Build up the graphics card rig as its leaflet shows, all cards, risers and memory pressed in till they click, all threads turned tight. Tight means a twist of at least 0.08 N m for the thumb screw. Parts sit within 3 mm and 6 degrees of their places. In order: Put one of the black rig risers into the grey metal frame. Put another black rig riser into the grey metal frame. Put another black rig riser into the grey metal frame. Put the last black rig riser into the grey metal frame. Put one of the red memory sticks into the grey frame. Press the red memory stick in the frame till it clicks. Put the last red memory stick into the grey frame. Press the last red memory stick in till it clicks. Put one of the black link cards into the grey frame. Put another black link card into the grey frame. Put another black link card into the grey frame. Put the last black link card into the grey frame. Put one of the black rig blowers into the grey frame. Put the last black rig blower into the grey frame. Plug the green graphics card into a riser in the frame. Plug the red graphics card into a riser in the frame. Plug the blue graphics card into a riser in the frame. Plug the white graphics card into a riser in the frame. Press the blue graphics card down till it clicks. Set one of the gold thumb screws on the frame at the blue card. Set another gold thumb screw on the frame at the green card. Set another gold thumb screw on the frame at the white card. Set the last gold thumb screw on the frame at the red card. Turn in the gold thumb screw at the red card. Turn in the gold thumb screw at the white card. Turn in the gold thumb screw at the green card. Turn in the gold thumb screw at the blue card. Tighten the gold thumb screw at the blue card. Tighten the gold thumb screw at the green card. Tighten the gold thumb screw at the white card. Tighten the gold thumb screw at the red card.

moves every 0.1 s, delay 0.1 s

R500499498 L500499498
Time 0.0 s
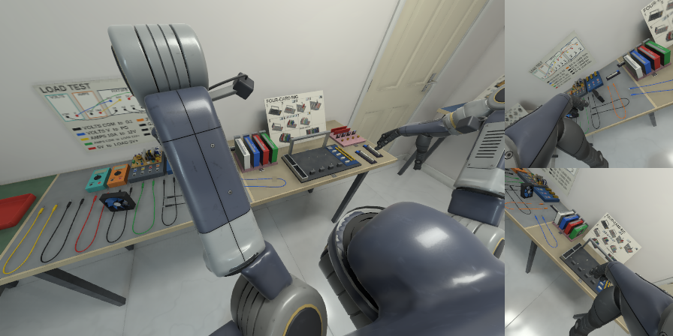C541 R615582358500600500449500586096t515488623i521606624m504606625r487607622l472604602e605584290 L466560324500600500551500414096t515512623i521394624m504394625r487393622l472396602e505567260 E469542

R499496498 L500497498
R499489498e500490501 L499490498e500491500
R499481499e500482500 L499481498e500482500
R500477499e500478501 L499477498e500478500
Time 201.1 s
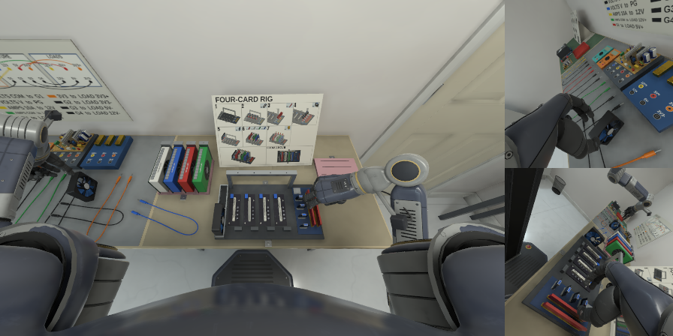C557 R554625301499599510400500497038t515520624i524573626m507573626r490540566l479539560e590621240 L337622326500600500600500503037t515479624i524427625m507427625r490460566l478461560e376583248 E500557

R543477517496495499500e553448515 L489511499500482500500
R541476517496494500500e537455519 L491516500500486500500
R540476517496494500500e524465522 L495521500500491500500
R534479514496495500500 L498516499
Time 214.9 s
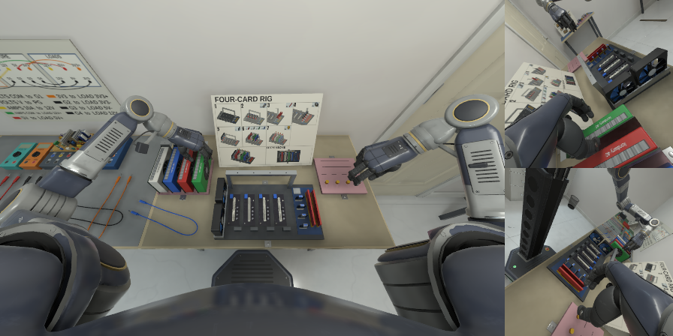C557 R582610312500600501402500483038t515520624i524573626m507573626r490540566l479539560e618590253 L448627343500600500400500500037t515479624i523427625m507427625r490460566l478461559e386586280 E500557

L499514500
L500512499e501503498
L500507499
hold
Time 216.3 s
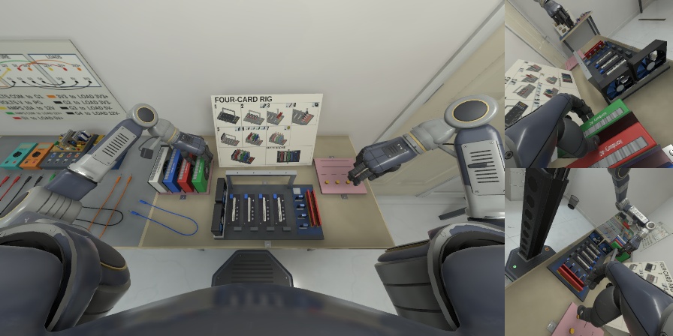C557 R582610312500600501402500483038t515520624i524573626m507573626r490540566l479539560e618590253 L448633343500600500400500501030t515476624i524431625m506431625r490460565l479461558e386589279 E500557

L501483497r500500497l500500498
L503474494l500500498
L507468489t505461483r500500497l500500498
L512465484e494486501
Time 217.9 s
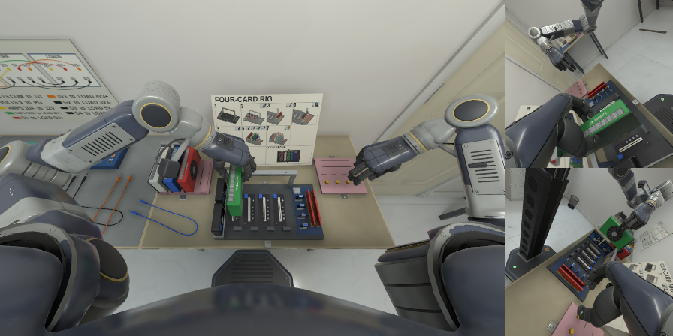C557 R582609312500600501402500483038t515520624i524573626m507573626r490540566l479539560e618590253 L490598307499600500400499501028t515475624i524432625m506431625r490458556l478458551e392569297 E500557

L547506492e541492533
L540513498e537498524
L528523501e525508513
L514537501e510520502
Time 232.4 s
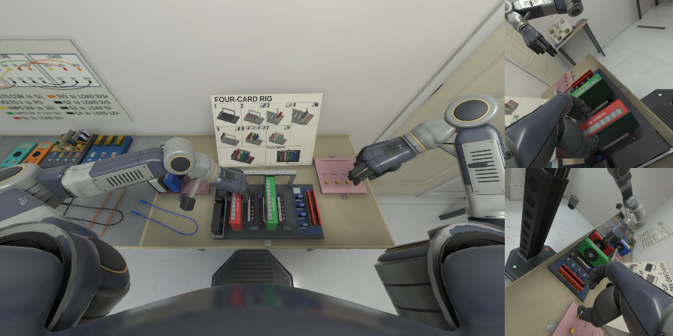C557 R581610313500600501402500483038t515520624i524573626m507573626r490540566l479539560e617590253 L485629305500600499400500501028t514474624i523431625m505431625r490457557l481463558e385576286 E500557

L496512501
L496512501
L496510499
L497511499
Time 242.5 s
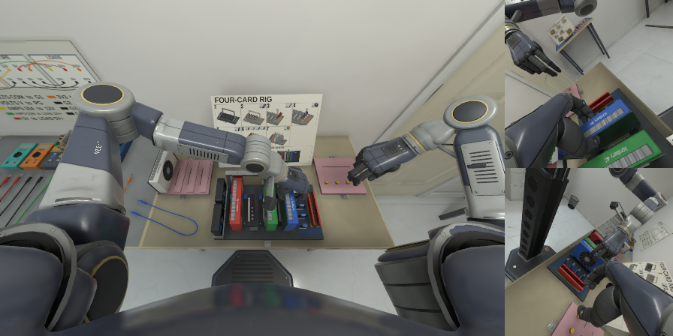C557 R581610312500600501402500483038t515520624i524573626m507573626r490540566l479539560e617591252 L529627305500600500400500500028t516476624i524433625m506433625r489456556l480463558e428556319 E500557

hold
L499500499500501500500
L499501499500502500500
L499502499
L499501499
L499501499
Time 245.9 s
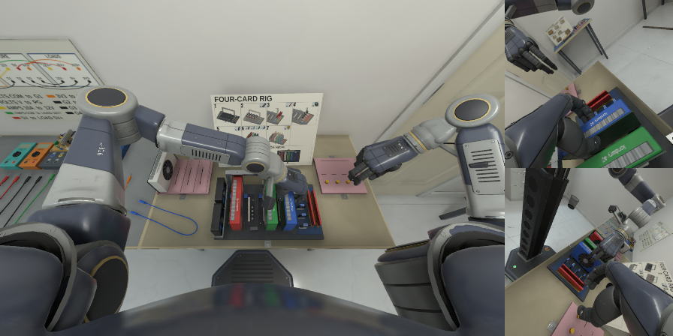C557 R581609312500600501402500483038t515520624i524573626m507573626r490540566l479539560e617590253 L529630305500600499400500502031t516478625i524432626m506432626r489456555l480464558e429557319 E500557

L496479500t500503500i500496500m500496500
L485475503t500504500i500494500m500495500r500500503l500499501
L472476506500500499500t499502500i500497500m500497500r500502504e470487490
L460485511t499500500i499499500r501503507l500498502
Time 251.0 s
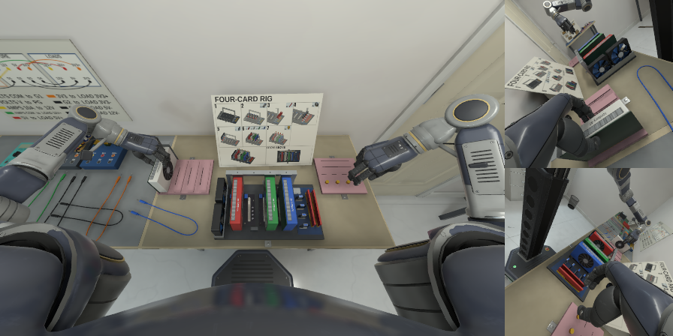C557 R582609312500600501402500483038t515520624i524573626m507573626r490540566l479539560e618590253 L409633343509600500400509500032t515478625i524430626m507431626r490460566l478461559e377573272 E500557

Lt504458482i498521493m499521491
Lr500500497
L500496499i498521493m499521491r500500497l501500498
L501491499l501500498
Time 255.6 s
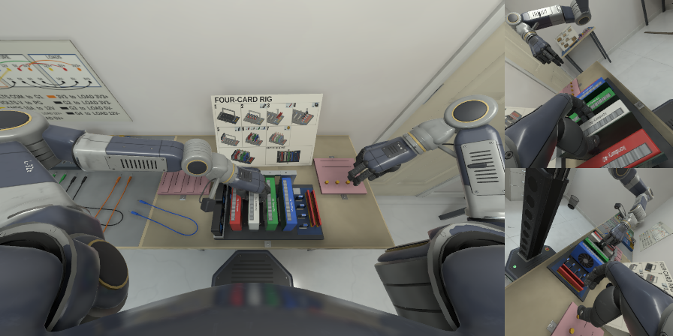C557 R582610312500600501402500483038t515520624i524573626m507573626r490540566l479539560e617591253 L500627305509600500400509501028t515475624i524432625m506432625r490457557l479460555e395556301 E500557

hold
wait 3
L500500499500499501500
L499501499
L499501499500499501500
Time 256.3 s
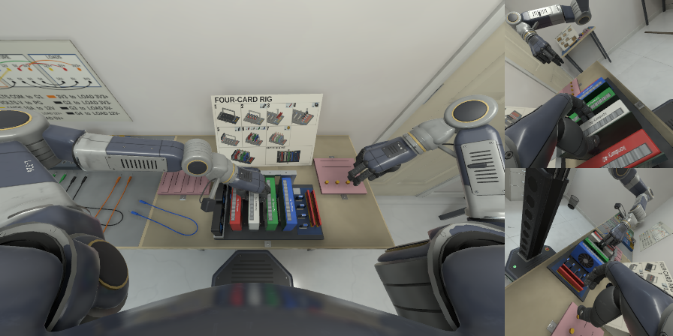C557 R582610312500600501402500483038t515520624i524573626m507573626r490540566l479539560e617591253 L500627305508600500400508500028t515475624i524432625m506432625r490457556l480463557e395556302 E500557

L499501499
L500501498
L500501498
L499502499
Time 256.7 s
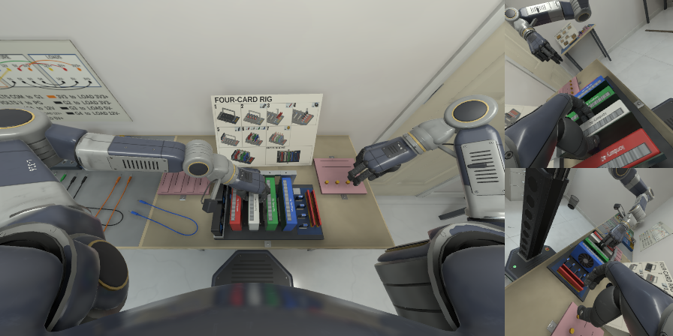C557 R582610312500600501402500483038t515520624i524573626m507573626r490540566l479539560e617591253 L499628305507600500400507499028t515475624i524432625m506432625r490457556l480463557e396556302 E500557

L499502499
hold
L499501499
L499501499
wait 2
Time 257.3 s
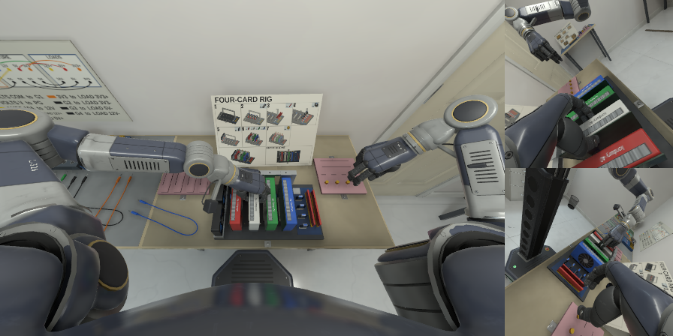C557 R582610312500600501402500483038t515520624i524573626m507573626r490540566l479539560e617591253 L500629305507600500400507499028t515475624i524432625m506431625r490457556l480463557e396557302 E500557

L498502499
L497504500499500500500
L497505500
L496507500
L496510500
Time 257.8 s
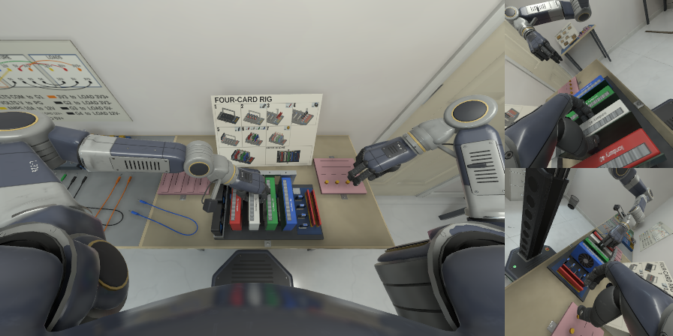C557 R581610312500600501402500483038t515520624i524573626m507573626r490540566l479539560e617591253 L499630305508600499400508499028t515475624i524432626m506431625r490457556l480463557e396557302 E500557

L495511501
L495512500
L497511499m499517493l501502503
L497511499m499516494
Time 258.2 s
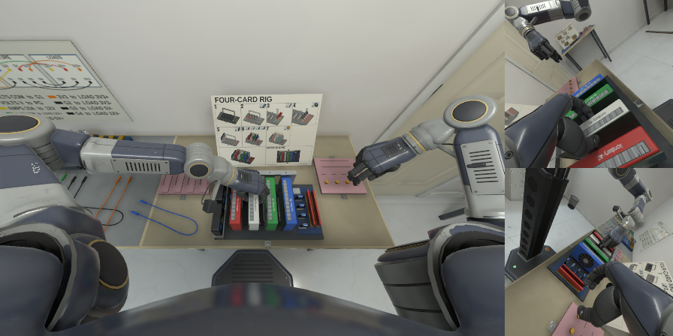C557 R582610313500600501402500483038t515520624i524573626m507573626r490540566l479539560e617591253 L499631306509600499400509499028t515475624i524432625m506431625r490457556l480463557e395559302 E500557

L497510499
L499505499e503499503
L500501499i498519494e504495504
L500500499
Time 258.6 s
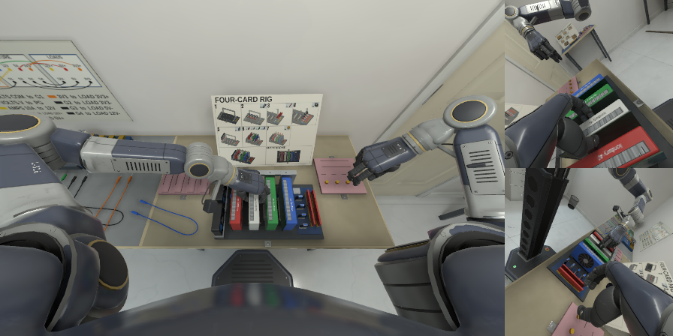C557 R582610313500600501402500483038t515520624i524573626m507573626r490540566l479539560e617591253 L499631306508600499400508499028t515475624i524431626m506431625r490457556l481465560e395559302 E500557

L500500499
hold
hold
Lt503469489i498515496m499513496
Lt501489498i499505499m500504499
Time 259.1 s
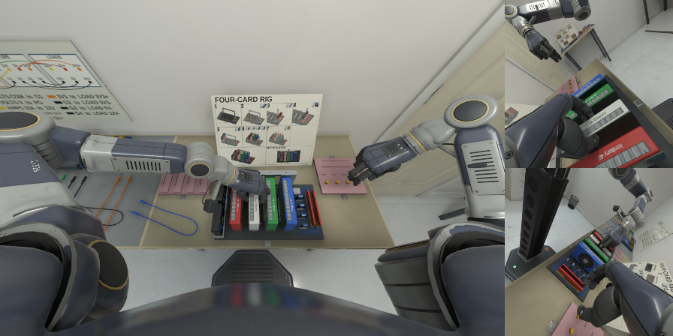C557 R582610312500600501402500483038t515520624i524573626m507573626r490540566l479539560e617591253 L499631305507600499400507499029t515475624i524431626m506431625r490457556l481465560e396558302 E500557

L500500499t500501500i500499500m500499500l500499500
L500498499t500502500i500498500m500498500l500499500
L499489499t500502499i500496500m500496500l501500500
L497479499t500503500i500496500m500496500l500501500
L486474500500499500500t500504500r500502504l500499500
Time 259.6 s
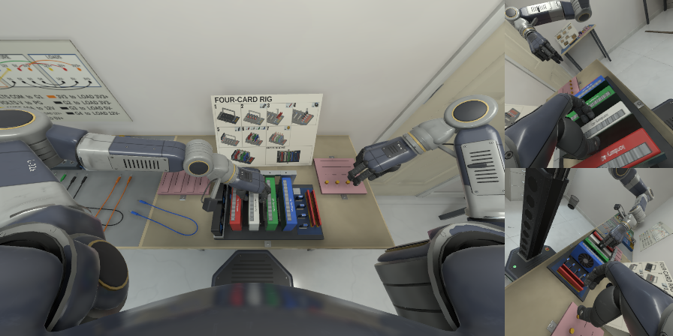C557 R582610312500600501402500483038t515520624i524573626m507573626r490540566l479539560e617591253 L499627305507600499400507499035t515478624i524428626m506428626r490457556l480465560e396557302 E500557

L473475501500498501500t500502500i499500500m500500499r500501504
L460483503500498501500m500501500r500501505e468495462
L451490504500498501500t500499500r500500502l500499500e465501452
L446493504500497501500r500503504l500499500e468503446
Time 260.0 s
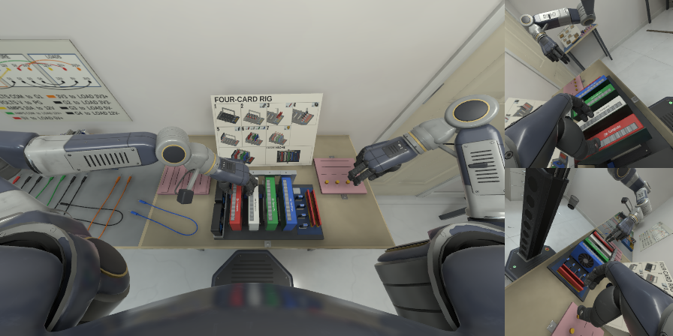C557 R581609312500600501402500483038t515520624i524573626m507573626r490540566l479539560e617590253 L486618307506600500400506496039t515480624i523427626m506427625r490458561l480464560e385552291 E500557

L446493504499497502500r500502504l500499500e474505447
L446494504499497502500t500499500l500499500e481504449
L446494505500497502500r500500502l500499500e487504452
L446493505500497502500l500499500e491503455
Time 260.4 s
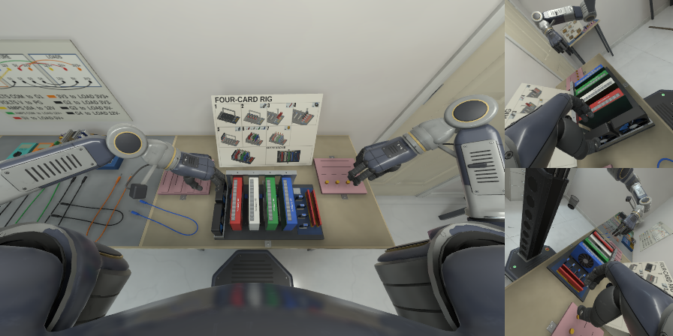C557 R582610312500600501402500483038t515520624i524573626m507573626r490540566l479539560e618591253 L462615309504600500400504491038t515480624i523427626m506427626r490460565l479463560e374554267 E500557

L446494505500497502500r500500501l500499500e495502461
L446494505500497502500e497499465
L446493504500497502500l500499499e500499472
L446494504500497502500e501499478
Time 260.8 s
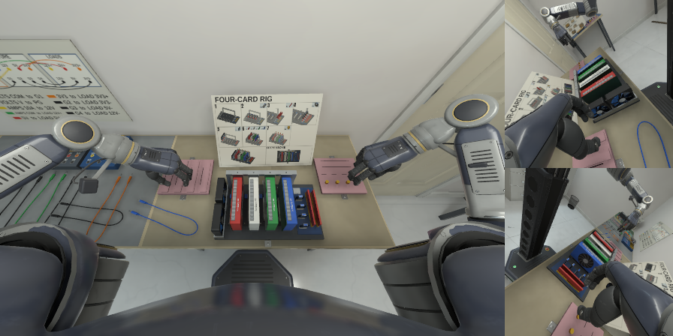C557 R582610312500600501402500483038t515520624i524573626m507573626r490540566l479539560e618590253 L438612311502600500401502487037t515479624i523427626m506427626r490460566l479462560e371555248 E500557

L449494505500497502500e501499484
L458495504e501497491
L469496502499498501500
L483497501
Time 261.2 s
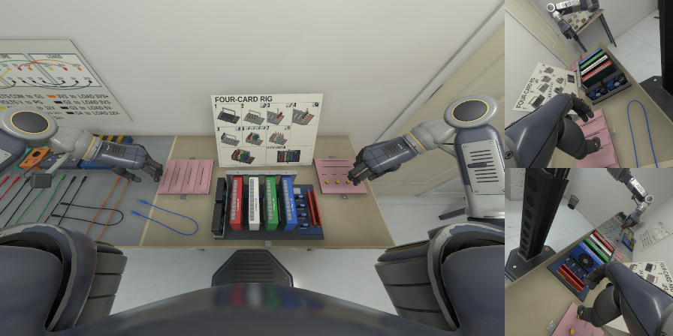C557 R582609312500600501402500483038t515520624i524573626m507573626r490540566l479539560e618590253 L418609313501600500401501483037t515479624i523427626m506427626r490460566l478461559e371554239 E500557

hold
hold
hold
hold
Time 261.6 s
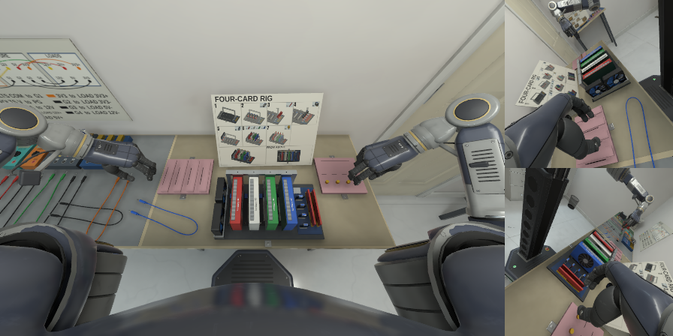C557 R582609312500600501402500483038t515520624i524573626m507573626r490540566l479539560e618590253 L415608314500600500402500482037t515479624i523427626m506427626r490460566l478461559e371554238 E500557

hold
hold
L501500499
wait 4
R500501498499501501500
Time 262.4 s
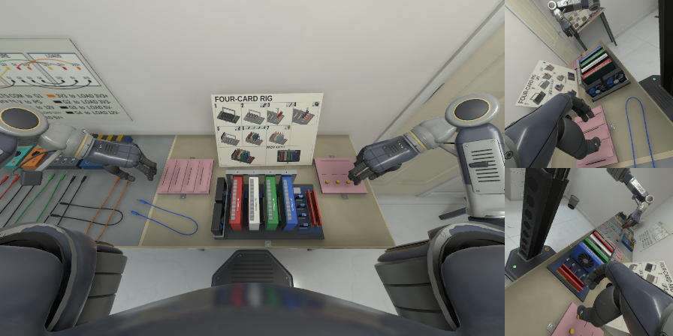C557 R582609312500600501402500483038t515520624i524573626m507573626r490540566l479539560e618590253 L415609314500600500402500482037t515479624i523427626m506427626r490460566l478461559e371554239 E500557

R500503497
R499505496499502502500
R498508495498503502500
R498510493497504503500
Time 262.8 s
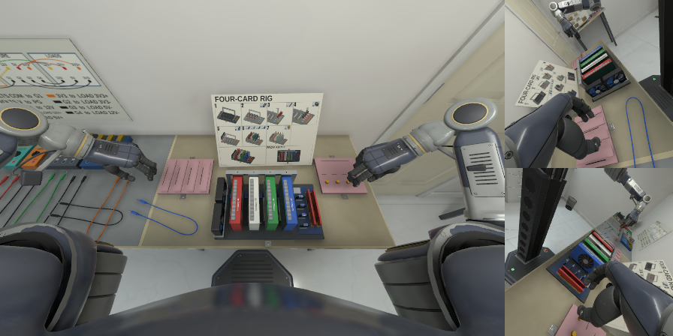C557 R581611311497600499401497485038t515520624i524573626m507573626r490540566l479539560e617591252 L415609314500600500402500482037t515479624i523427626m506427626r490460566l478461559e371554239 E500557

R497512492497504504500
R496514491497505505500
R494515490497506506500
R492516489496507507500
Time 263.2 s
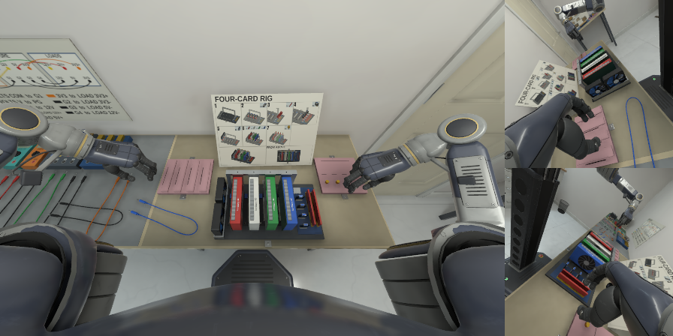C557 R579617308491599494401490493038t515520624i524573626m507573626r490540566l479539560e615596248 L415609314500600500402500482037t515479624i523427626m506427626r490460566l478461559e371554239 E500557

R490518488496507507500
R488518489496507508500
R486518489495508509500
R483518489495509509500
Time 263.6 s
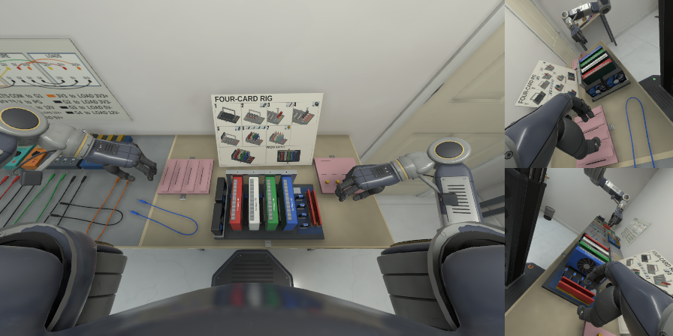C557 R574625303478597490403478505038t515520624i524573626m507573626r490540566l479539560e609604241 L415609314500600500402500482037t515479624i523427626m506427626r490460566l478461559e371554239 E500557

R479517491496509510500
R476515493496509511500
R474512495496509512500
R471509498497510513500
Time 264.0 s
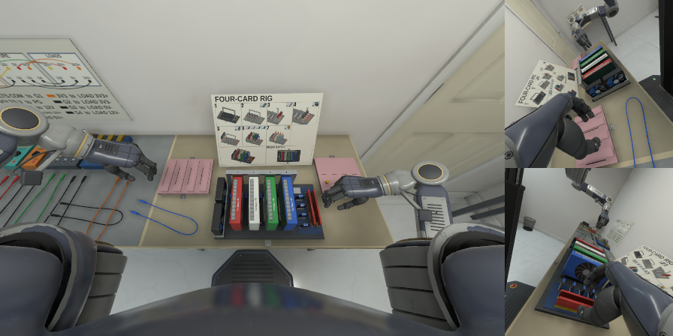C557 R563632300461591487409464520038t515520624i524573626m507573626r490540566l479539560e598614233 L415609314500600500402500482037t515479624i523427626m506427626r490460566l478461559e371554239 E500557

R469506501498510513500
R468502505499509514500e459519495
R467498509500509515500e456518500
R466493514501510515500e456516503
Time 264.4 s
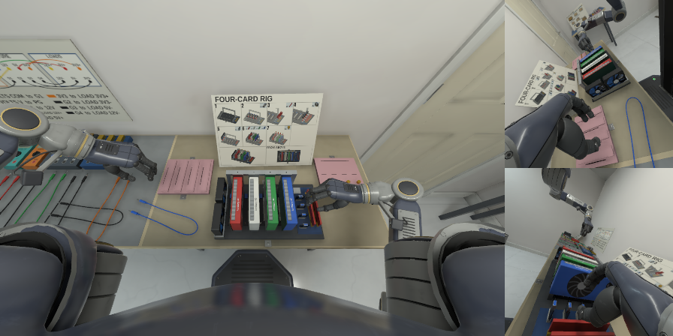C557 R549634302441580492423446534038t515520624i524573626m507573626r490540566l479539560e582623229 L415609314500600500402500482037t515479624i523427626m506427626r490460566l478461559e371554239 E500557

R467487519502510515500e456515508
R470482522503509515500e456512513
R474480524505508515500m499501500e458509517
R480480524506506513500e464506519
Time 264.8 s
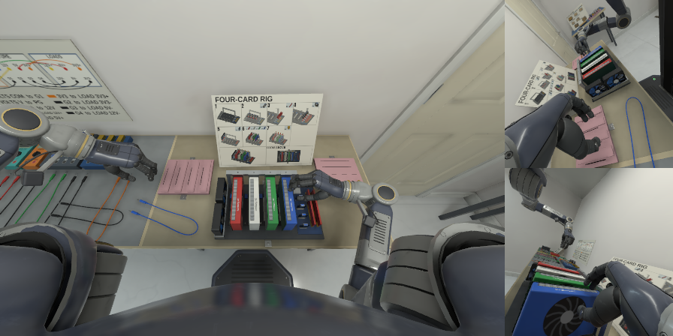C557 R534627311424564505443429541038t515520624i524573626m507573626r490540566l479539560e562630233 L416609314500600500402500482037t515479624i523427626m506427626r490460566l478461559e371554239 E500557

R487483520506505510500e473504518
R491489516507503507500t500503500
R494494514507501505500
R495498511507500504500t500508499
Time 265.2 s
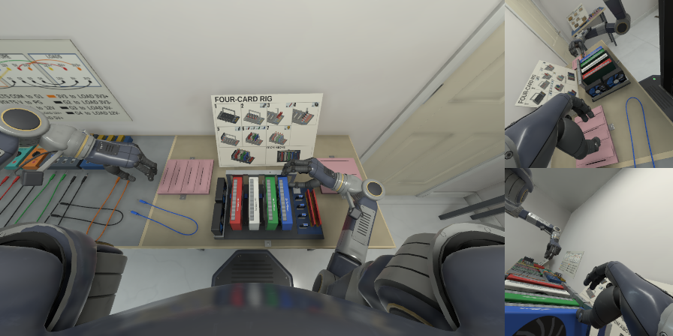C557 R528620321416553515455418537044t515515625i524573626m506573625r490540566l479539560e549632240 L415609314500600500402500482037t515479624i523427626m506427626r490460566l478461559e371554239 E500557

R498500510507500503500t500509499e497500509
R499501509507500502500t500510499e501500508
R500502510508500502500t500510499e502500509
R501502509508499502500t500505499e503500510
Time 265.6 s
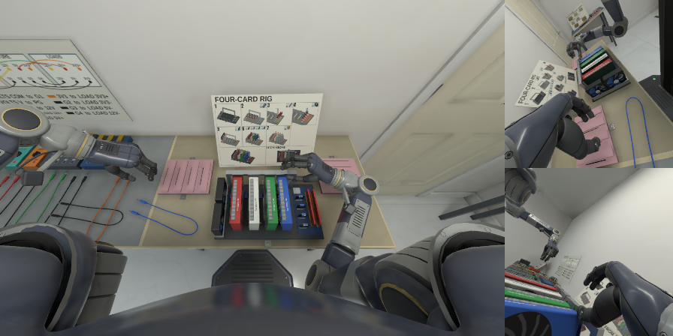C557 R528620326415548520458414528036t515522624i524573626m506573625r490540566l479539560e547632246 L415609314500600500402500482037t515479624i523427626m506427626r490460566l478461559e371554239 E500557

R504500509508499500500t500498500e505500512
R506496510508499499500e506499514
R506492511509498498500t500496501e509498517
R504489513510497496500e512498520
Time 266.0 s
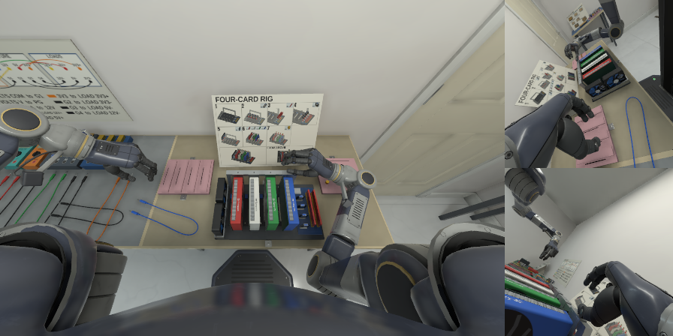C557 R529619331414545524458411517036t515522624i524573626m506573625r490540566l479539560e549632251 L416609314500600500402500482037t515479624i523427626m506427626r490460566l478461559e371554239 E500557

R503485514510496494500e516497522
R502482513510494492500e520495524
R503480511510493490500e523493524
R504482509509494489500e526492522
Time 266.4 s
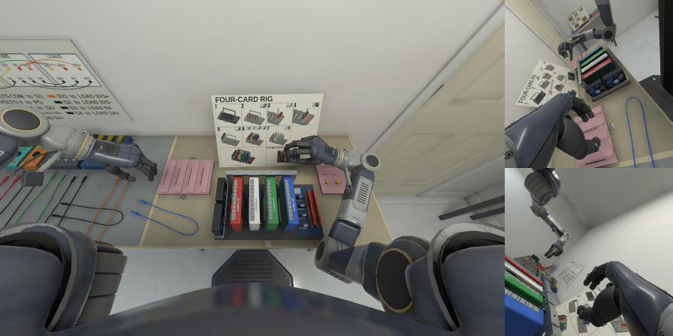C557 R531613337417551525448415499038t515520625i524573626m506573625r490540566l479539560e556630261 L416609314500600500402500482037t515479624i523427626m506427626r490460566l478461559e371554238 E500557

R505485507508494488500e528490520
R507488505507494486500e530488518
R509492504506494485500e531487515
R512497502504495485500e532486512
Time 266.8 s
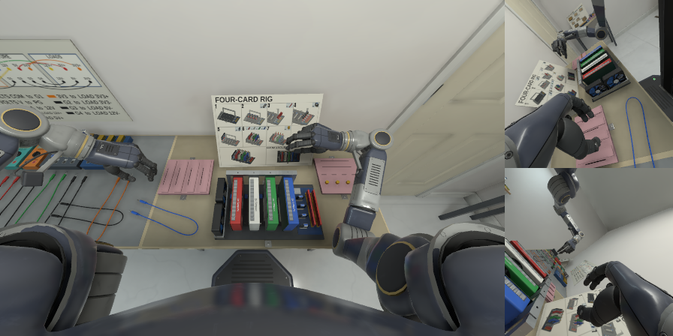C557 R533607340427564524432428484038t515520625i524573626m506573625r490540566l479539560e568626270 L415609314500600500402500482037t515479624i523427626m506427626r490460566l478461559e371554238 E500557

R514500499502496485500e532485508
R516503498501496485500e532484505
R519506496500497485500e532483503
R521508495499498485500e531482500
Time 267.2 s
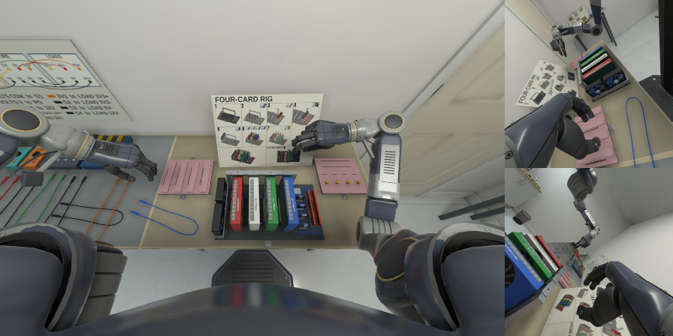C557 R540608340442579522419446477038t515520625i524573626m506573625r490540566l479539560e582619273 L415609314500600500402500482037t515479624i523427626m506427626r490460566l478461559e371554238 E500557

R522509494498498485500e529481498
R523510493497498485500e528480497
R523510492496499486500e526481496
R524510491496500487500e524481494
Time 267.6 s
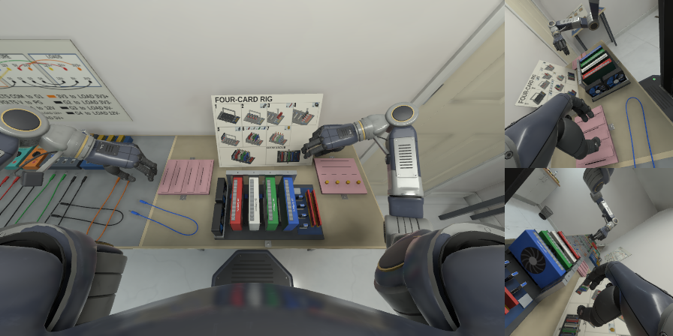C557 R551614338461591517409466477038t515520625i524573626m506573625r490540566l479539560e595611272 L415609314500600500402500482037t515479624i523427626m506427626r490460566l478461559e371554238 E500557

R524510490496500487500e523481493
R524509489495500488500e521481493
R523508489495501489500e518482493
R522507490495501490500e516483493
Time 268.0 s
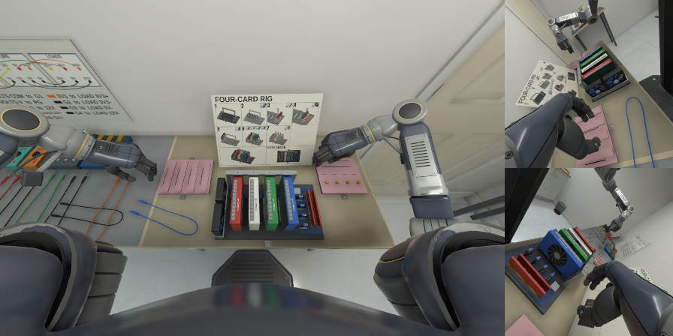C557 R562618333479597510404482479038t515520625i524573626m506573625r490540566l479539560e606603269 L415609314500600500402500482037t515479624i523427626m506427626r490460566l478461559e371554238 E500557

R521507490496501491500e514484493
R519506490496501492500e512486493
R516505490496501493500e510488494
R513504491497501494500e508490495
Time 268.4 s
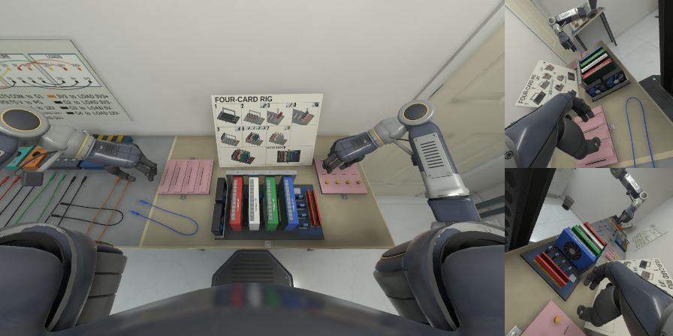C557 R571622329493600504402493481038t515520625i524573626m506573625r490540566l479539560e612596265 L415609314500600500402500482037t515479624i523427626m506427626r490460566l478461559e371554238 E500557

R511503493498501495500e506492496
R508502494498501496500e504493498
R505501496
R503500498499500499500
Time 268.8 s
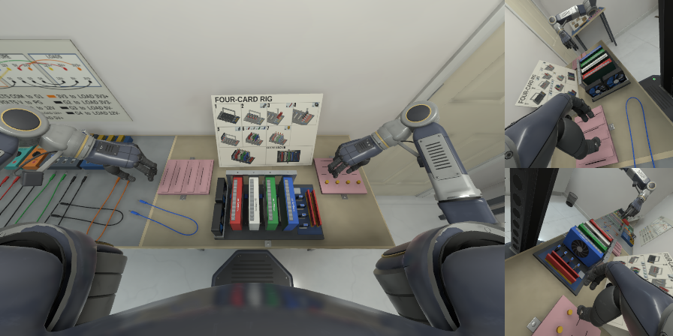C557 R576623326500600501401500483038t515520625i524573626m506573625r490540566l479539560e615593263 L415609314500600500402500482037t515479624i523427626m506427626r490460566l478461559e371554239 E500557

hold
hold
R500500499
hold
L505500499t500501500i500499500m500499500
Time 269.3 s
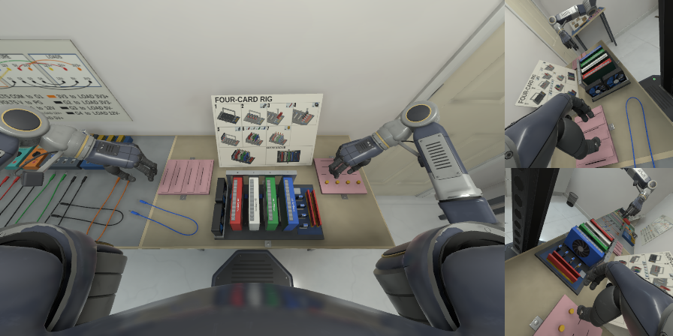C557 R576623326500600500401500483038t515520625i524573626m506573625r490540566l479539560e615592263 L415609314500600500402500482037t515479624i523427626m506427626r490460566l478461559e371554238 E500557

L519501498501501500500
L533501496501502500500
L544501496500502500500e499496516
L551501495500502500500e500491523
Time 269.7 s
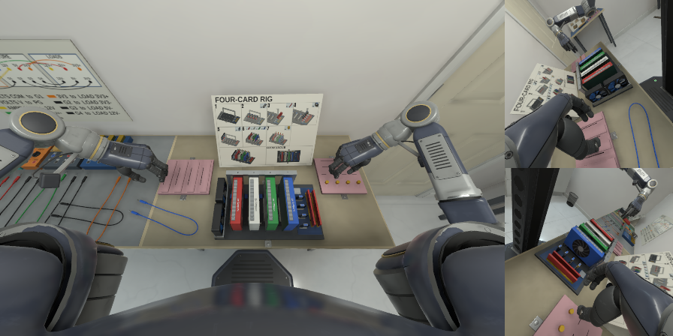C557 R576623326500600500401500483038t515520625i524573626m506573625r490540566l479539560e615592263 L426610313500600500401500484039t515480624i523426626m506426626r490460566l478461559e371555240 E500557

L554502495500502500500e500493528
L555502495500502500500e501495534
L554502495501503500500e504494540
L554502495501503499500e508493545
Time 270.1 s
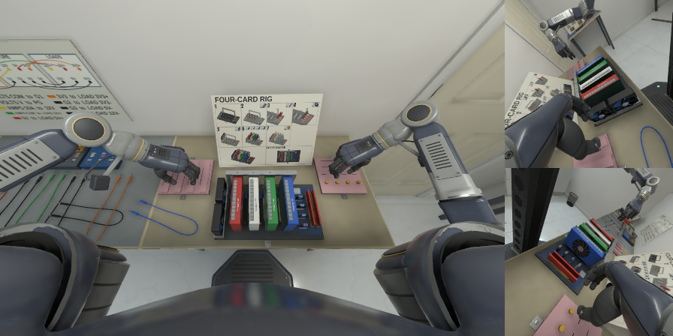C557 R576623326500600500401500483038t515520625i524573626m506573625r490540566l479539560e615592263 L450611311499600500401499488039t515480624i523426626m506426626r490460566l478461559e371551253 E500557

L554501495500502499500e515489551
L554502495500502500500e519488554
L554502495501502500500e527488556
L554502495501503499500e533486555
